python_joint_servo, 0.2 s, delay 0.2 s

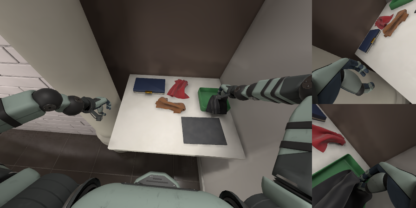R joints 121 25 0 86 -6 8 -25, 625 -344 104, 13 0 -99, 99 -1 13, 0, tips 9 31 105, 20 39 105, 6 44 106, -8 36 47. L joints 134 76 43 132 52 19 -53, 432 287 152, 0 0 -100, -98 19 0, 26, tips 13 -20 104, 20 -58 105, 5 -59 105, -8 -33 56. Torso joints 787. Base. Head 5 54. Camera 127 6 670, 58 5 -81, 8 -100 0
right.servo_j([2.115, 0.443, -0.008, 1.502, -0.102, 0.142, -0.434])
right.gripper.move(0.000)
right.move_thumb(0.009, 0.031, 0.105)
right.move_index(0.020, 0.039, 0.105)
right.move_middle(0.006, 0.044, 0.106)
right.move_ring(-0.008, 0.036, 0.047)
left.servo_j([2.342, 1.319, 0.742, 2.297, 0.900, 0.339, -0.917])
left.gripper.move(0.026)
left.move_thumb(0.013, -0.020, 0.104)
left.move_index(0.020, -0.058, 0.105)
left.move_middle(0.005, -0.059, 0.105)
left.move_ring(-0.008, -0.033, 0.056)
torso.move(0.787)
base.move(0.000, 0.000, 0.000)
head.move(0.080, 0.949)

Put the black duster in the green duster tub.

right.servo_j([2.078, 0.438, 0.005, 1.456, -0.107, 0.138, -0.428])
right.move_thumb(0.017, 0.066, 0.086)
right.move_index(0.015, 0.026, 0.098)
right.move_middle(0.003, 0.028, 0.096)
left.gripper.move(0.027)
left.move_thumb(0.013, -0.019, 0.104)
left.move_middle(0.006, -0.060, 0.105)
left.move_ring(-0.008, -0.034, 0.055)
